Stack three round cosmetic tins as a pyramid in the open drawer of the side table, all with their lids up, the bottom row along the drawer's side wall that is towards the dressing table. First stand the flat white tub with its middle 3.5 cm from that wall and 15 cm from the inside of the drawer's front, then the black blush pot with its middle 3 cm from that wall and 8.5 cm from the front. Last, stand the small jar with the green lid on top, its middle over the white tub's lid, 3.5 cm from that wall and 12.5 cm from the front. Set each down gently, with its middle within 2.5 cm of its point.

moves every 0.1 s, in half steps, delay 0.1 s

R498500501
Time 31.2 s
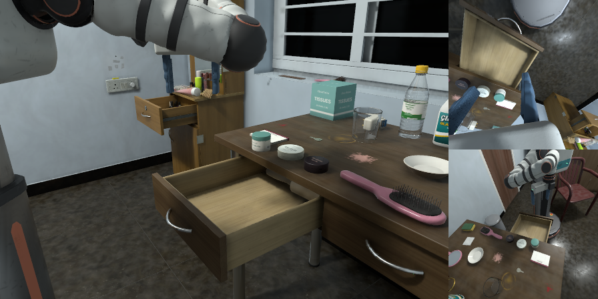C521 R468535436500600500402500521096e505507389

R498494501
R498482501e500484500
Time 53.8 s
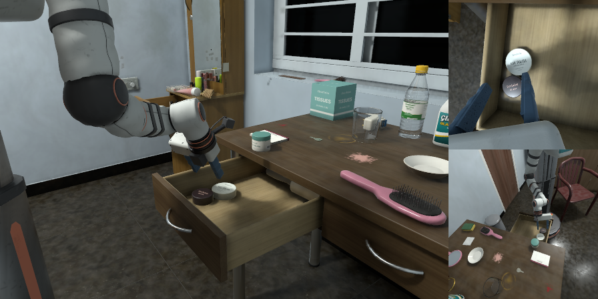C521 R495592448527587540582501443067e451523368

R576434536500508498500
R574434533500508498500
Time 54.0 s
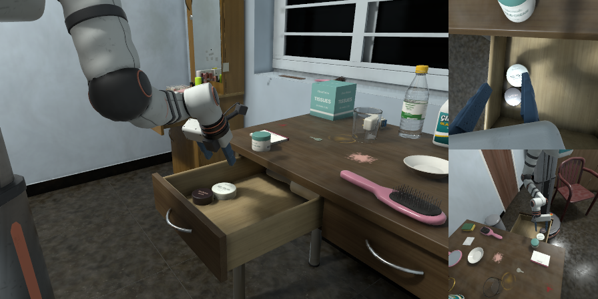C521 R504585452529587540580501441067e460522369

R574434535500508498500
R574436535500508498500
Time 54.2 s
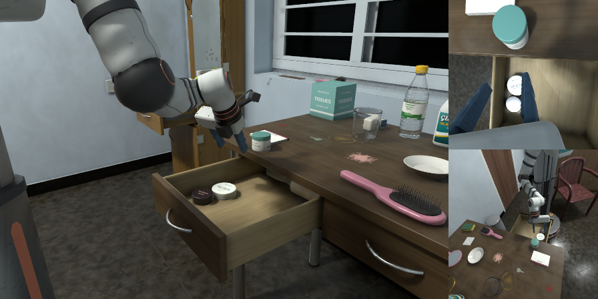C521 R512577455530587539579500438067e468519371

R570438532500508498500
R554452524500506498500
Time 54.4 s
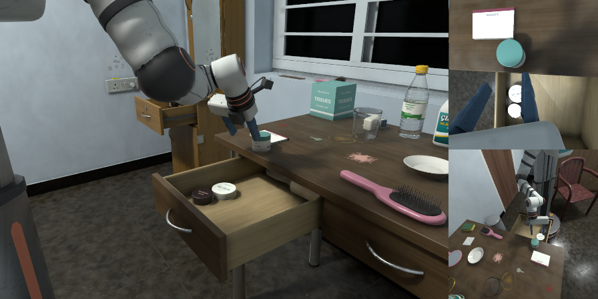C521 R520571459532587538577500436067e476516375

R533468517500504498500
R515482508
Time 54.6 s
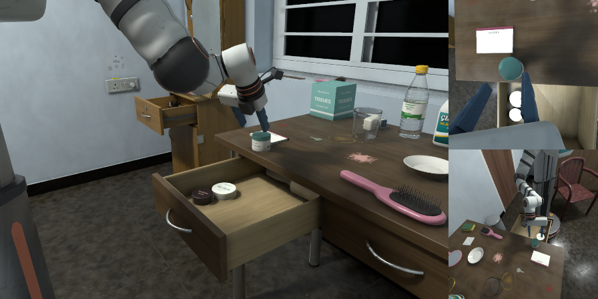C521 R526566462533587538575500434067e481513378

hold
hold
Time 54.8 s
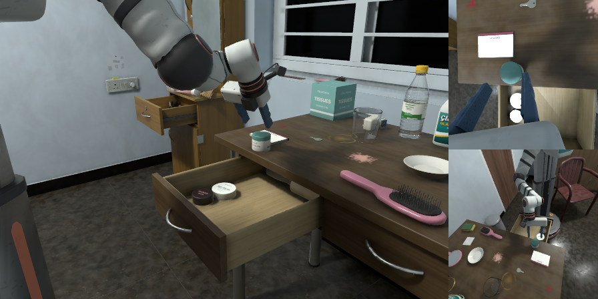C521 R527564462533586538575500434067e483513379

R498500501
hold
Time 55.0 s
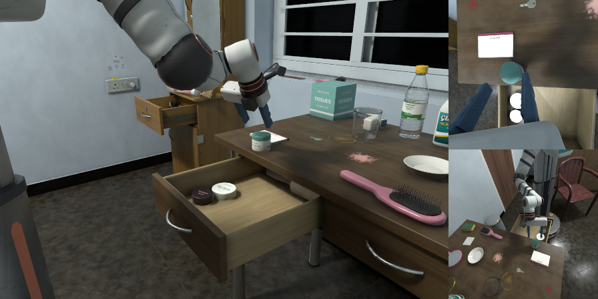C521 R527565462533586538575500434067e483512379

R500502502
R504518507
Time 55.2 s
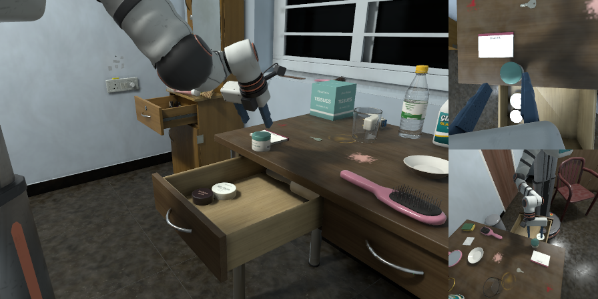C521 R527565462533586538575500434067e483513379

R509536513
R509542515
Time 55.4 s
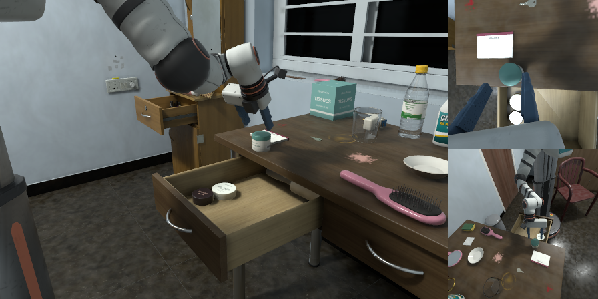C521 R528568463533586538575500434067e481514381

R507542514
R505540512
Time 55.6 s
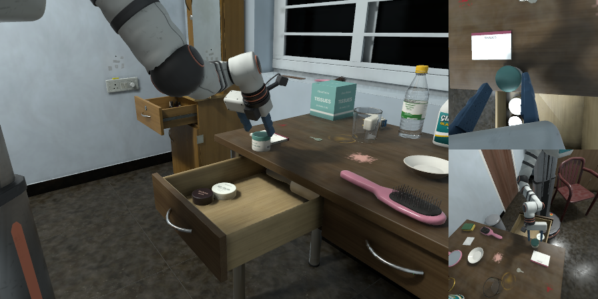C521 R529573465533587538575500434067e479516385

R503536511
R498524508
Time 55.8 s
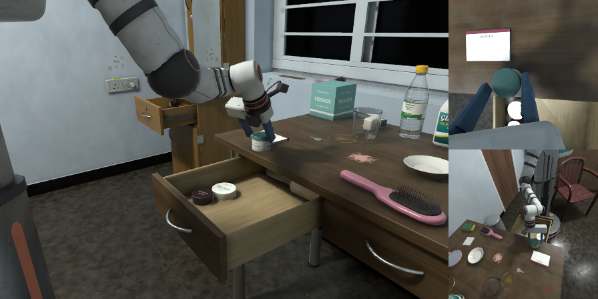C521 R530577466533587537575500434067e477518388

R495512505
R495504503
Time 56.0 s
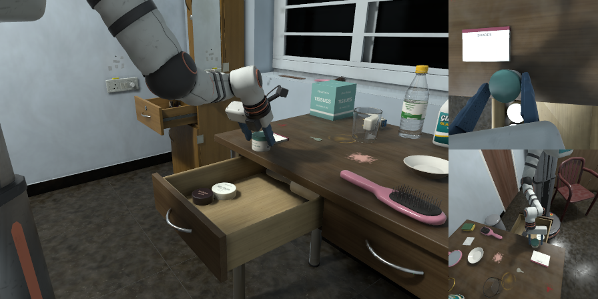C521 R530580467533586538575500434067e475519391

hold
R498500500
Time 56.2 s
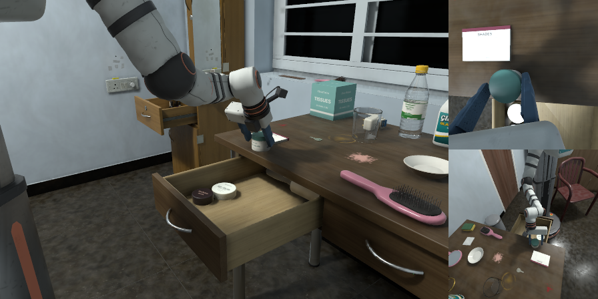C521 R530580467533586538575500434067e474519391

R498500500500500500474
hold
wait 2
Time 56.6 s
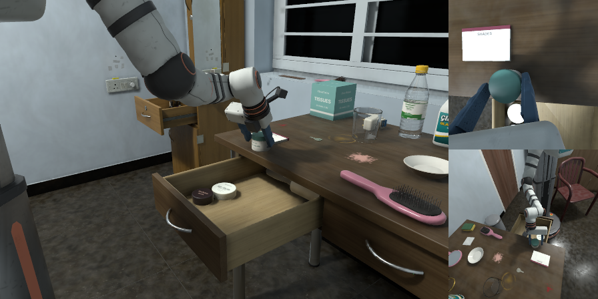C521 R530580467533586538575500434067e474519391

hold
hold
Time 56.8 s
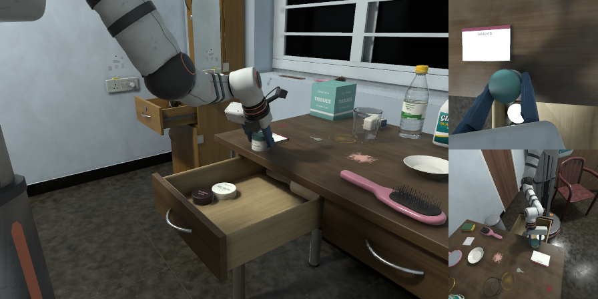C521 R530580467533586538575500434054e474519391

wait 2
R498478500
R498460500
